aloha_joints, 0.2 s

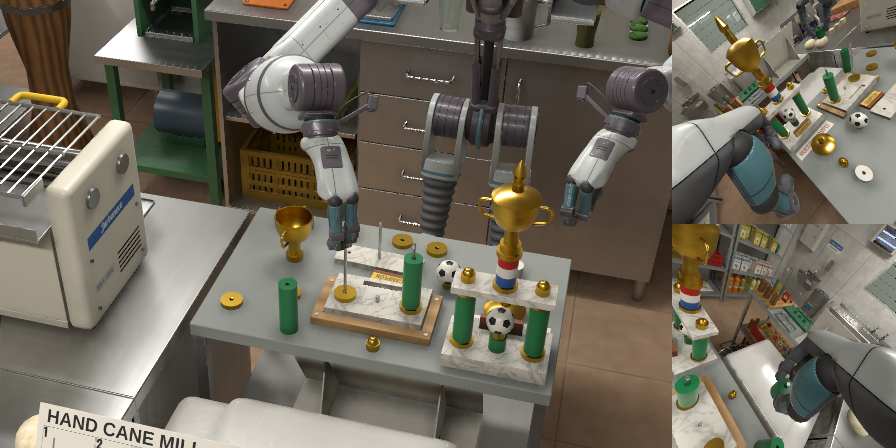R joints 70 29 -39 90 49 -85 11, 815 -134 255, 0 -2 -100, 90 43 0, 21, tips 21 37 153, 35 79 155, 8 78 154. L joints 71 72 -61 127 61 -65 38, 577 269 204, -1 0 -100, -94 33 0, 29, tips 24 -24 133, 24 -92 135, 9 -54 93. Torso joints 552. Base. Camera 2157 236 1273, -78 -22 -58, -27 96 0
[1.232, 1.255, -1.071, 2.222, 1.071, -1.133, 0.656, 0.25, 0.024, -0.024, 0.133, 0.024, -0.092, 0.135, 0.009, -0.054, 0.093, 1.216, 0.508, -0.679, 1.572, 0.861, -1.484, 0.200, 0.18, 0.021, 0.037, 0.153, 0.035, 0.079, 0.155, 0.008, 0.078, 0.154, 0.552, 0.000, 0.000, 0.000]

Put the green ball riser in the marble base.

[1.232, 1.256, -1.071, 2.224, 1.071, -1.133, 0.658, 0.25, 0.024, -0.023, 0.134, 0.024, -0.092, 0.135, 0.009, -0.055, 0.092, 1.145, 0.509, -0.691, 1.631, 0.861, -1.440, 0.181, 0.05, 0.025, 0.070, 0.141, 0.032, 0.061, 0.149, 0.008, 0.064, 0.148, 0.552, 0.000, 0.000, 0.000]
